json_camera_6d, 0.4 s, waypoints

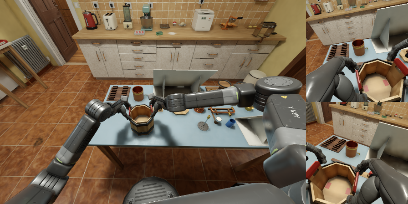R -7 46 649, -44 63 64, -3 -72 69, 65, tips 15 7 124, 24 87 126, 6 87 125, -10 40 66, -21 39 60. L -133 60 637, 43 55 71, 23 70 -68, 66, tips 15 -6 124, 23 -87 125, 7 -87 125, -10 -40 67, -22 -39 60. Base. Head -8 48. Camera 671, 0 -67 -74
{"right": {"position": [-0.007, 0.046, 0.649], "rotation": [-0.899, -0.284, -0.333, -0.027, -0.723, 0.690], "gripper": 0.065, "thumb": [0.015, 0.007, 0.124], "index": [0.024, 0.087, 0.126], "middle": [0.006, 0.087, 0.125], "ring": [-0.010, 0.040, 0.066], "little": [-0.021, 0.039, 0.060]}, "left": {"position": [-0.133, 0.060, 0.637], "rotation": [0.873, -0.454, -0.179, 0.226, 0.700, -0.677], "gripper": 0.066, "thumb": [0.015, -0.006, 0.124], "index": [0.023, -0.087, 0.125], "middle": [0.007, -0.087, 0.125], "ring": [-0.010, -0.040, 0.067], "little": [-0.022, -0.039, 0.060]}, "base": [0.000, 0.000, 0.000], "head": [-0.145, 0.835]}

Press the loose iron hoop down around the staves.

{"right": {"position": [-0.007, 0.052, 0.654], "rotation": [-0.899, -0.288, -0.330, -0.027, -0.716, 0.697], "gripper": 0.066, "thumb": [0.015, 0.006, 0.124], "index": [0.024, 0.087, 0.125], "middle": [0.006, 0.087, 0.125], "ring": [-0.010, 0.040, 0.065], "little": [-0.021, 0.039, 0.059]}, "left": {"position": [-0.133, 0.064, 0.644], "rotation": [0.874, -0.452, -0.180, 0.222, 0.700, -0.678], "gripper": 0.066, "thumb": [0.015, -0.006, 0.124], "index": [0.023, -0.087, 0.125], "middle": [0.006, -0.087, 0.125], "ring": [-0.009, -0.040, 0.066], "little": [-0.021, -0.039, 0.060]}, "base": [0.000, 0.000, 0.000], "head": [-0.147, 0.834]}
